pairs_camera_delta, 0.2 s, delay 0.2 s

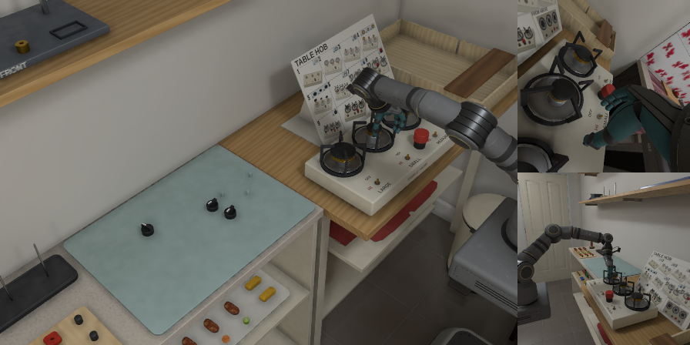R 363 -119 1626, -4 77 64, 91 -24 35, 58, tips 12 4 105, 18 74 105, 4 75 106. Base. Camera 1159, -3 -75 -66

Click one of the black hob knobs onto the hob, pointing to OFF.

position x=-43 y=+13 z=-11 rotation rx=+0.7 ry=-11.6 rz=-12.7 grip=+1 thumb thumb_x=+0 thumb_y=+0 thumb_z=+0 index index_x=+1 index_y=+0 index_z=+0 middle middle_x=+0 middle_y=+0 middle_z=+0 | base forward=+0 left=+0 turn_left=+0.0
